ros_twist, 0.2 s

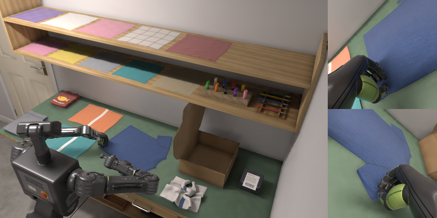R 403 -166 14, -1 -1 -100, 98 -21 0, 0, tips 16 48 117, 20 60 123, 4 63 122, -12 66 122, -28 68 109. L 549 108 15, 0 -2 -100, -98 21 0, 9, tips 16 -40 120, 21 -61 123, 4 -66 124, -12 -65 122, -27 -67 110. Base. Camera -563 -939 1384, 73 37 -58, 46 -89 0

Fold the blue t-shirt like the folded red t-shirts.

right_twist: {linear: {x: 0.008, y: 0.000, z: -0.001}, angular: {x: 0.00, y: 0.00, z: 0.00}}
right_gripper: {position: 0.000}
right_thumb: {thumb_x: 0.000, thumb_y: 0.000, thumb_z: 0.000}
right_index: {index_x: 0.004, index_y: -0.006, index_z: -0.002}
right_middle: {middle_x: 0.000, middle_y: -0.011, middle_z: -0.004}
right_ring: {ring_x: 0.000, ring_y: -0.012, ring_z: 0.000}
right_little: {little_x: 0.000, little_y: -0.020, little_z: 0.000}
left_twist: {linear: {x: 0.010, y: -0.002, z: 0.001}, angular: {x: 0.00, y: 0.00, z: 0.00}}
left_gripper: {position: 0.000}
left_thumb: {thumb_x: 0.005, thumb_y: -0.026, thumb_z: -0.008}
left_index: {index_x: -0.001, index_y: 0.022, index_z: -0.004}
left_middle: {middle_x: 0.000, middle_y: 0.022, middle_z: -0.001}
left_ring: {ring_x: 0.000, ring_y: 0.013, ring_z: 0.000}
left_little: {little_x: 0.000, little_y: 0.017, little_z: 0.000}
cmd_vel: {linear: {x: 0.000, y: 0.000}, angular: {z: 0.00}}
